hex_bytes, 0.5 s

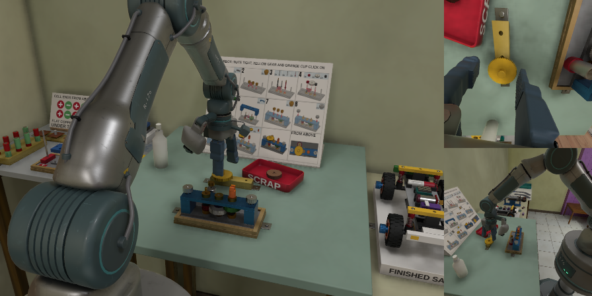R -8 521 1017, -1 100 -2, -53 -2 -85, 68. Base. Camera 579, 0 40 91, 100 0 0

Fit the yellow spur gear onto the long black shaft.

8007EE8E88008008003FE800800800
